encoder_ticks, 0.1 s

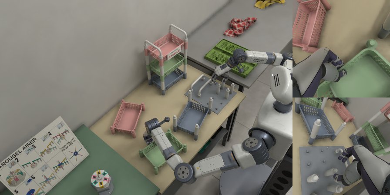R joints 23 70 -19 123 79 -67 -2, 461 -283 136, 0 0 -100, 76 65 0, 45, tips 15 17 124, 23 77 126, 6 76 125, -10 41 65, -21 39 60. L joints 59 42 -58 78 64 -82 5, 600 285 31, -37 16 -91, -84 36 41, 1, tips 15 -36 125, 21 -53 126, 4 -51 126, -13 -49 122, -28 -51 110. Torso joints 587. Base. Camera 38 945 1508, 43 -48 -77, -81 -58 -9
2313,2842,1830,3446,2942,1283,2022,45,15,17,124,23,77,126,6,76,125,-10,41,65,-21,39,60,2716,2527,1393,2935,2779,1119,2110,1,15,-36,125,21,-53,126,4,-51,126,-13,-49,122,-28,-51,110,587,0,0,2048

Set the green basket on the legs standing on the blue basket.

2286,2853,1835,3440,2938,1308,2014,46,15,16,124,24,77,126,6,76,125,-10,41,65,-21,40,59,2717,2527,1393,2935,2779,1118,2110,0,16,-47,120,20,-46,123,4,-48,124,-12,-47,122,-28,-48,109,587,0,0,2048
